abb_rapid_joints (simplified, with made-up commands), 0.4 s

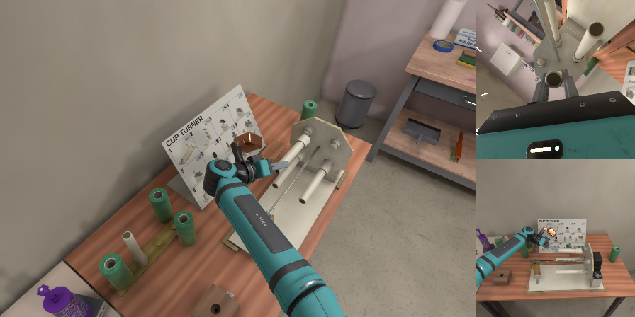R joints 44 9 91 -72 85 44, 412 -633 249, -63 -70 -33, 61 -19 -77, 26. Base. Camera 373 -38 948, 19 -63 -76, -95 -31 2
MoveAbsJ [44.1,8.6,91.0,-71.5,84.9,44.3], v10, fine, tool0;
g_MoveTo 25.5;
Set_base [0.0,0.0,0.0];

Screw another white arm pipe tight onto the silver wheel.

MoveAbsJ [44.3,9.1,90.0,-71.6,84.9,43.8], v20, fine, tool0;
g_MoveTo 0.3;
